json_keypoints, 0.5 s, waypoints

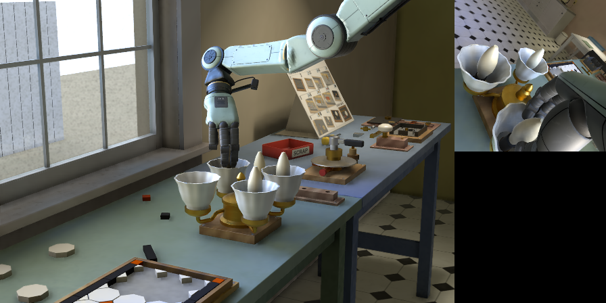R 550 -296 956, 0 1 -100, 5 100 1, 34, tips 19 29 148, 31 83 150, 8 83 150, -13 48 79. Base. Camera 712 1388 1377, -9 -97 -23, -100 10 0
{"arm": {"points": [550.0, -296.4, 1075.8, 548.9, -322.9, 955.6, 551.4, -268.6, 955.9], "thumb": [19.2, 29.5, 148.4], "index": [30.8, 82.9, 149.8], "middle": [8.3, 82.9, 149.7], "ring": [-13.2, 48.5, 79.4]}, "base": [0.0, 0.0, 0.000]}

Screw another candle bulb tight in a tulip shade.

{"arm": {"points": [550.8, -296.3, 1076.0, 547.3, -311.0, 956.0, 553.5, -280.7, 956.1], "thumb": [21.0, 49.2, 143.6], "index": [29.4, 72.3, 147.9], "middle": [7.8, 71.1, 146.5], "ring": [-13.2, 48.6, 78.7]}, "base": [0.1, 0.0, 0.000]}
